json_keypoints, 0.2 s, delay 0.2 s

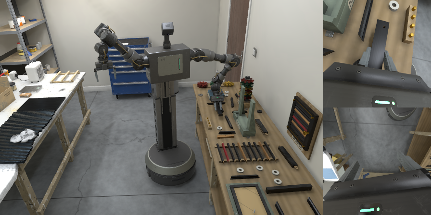R 378 -537 1357, 0 0 -100, 0 100 0, 110. L 234 418 837, 62 -15 -77, -24 -97 0, 36. Base. Camera 1998 -569 2001, -84 21 -49, 27 96 -5
{"right": {"points": [378.4, -536.7, 1477.3, 378.4, -601.7, 1357.3, 378.4, -471.7, 1357.3]}, "left": {"points": [158.8, 436.2, 929.2, 227.1, 390.6, 837.3, 240.4, 444.5, 837.3]}, "base": [0.0, 0.0, 0.000]}

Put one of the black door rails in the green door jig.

{"right": {"points": [378.2, -537.1, 1477.2, 378.2, -602.1, 1357.2, 378.2, -472.1, 1357.2]}, "left": {"points": [190.1, 437.3, 972.0, 262.1, 382.8, 889.7, 272.1, 426.8, 882.1]}}
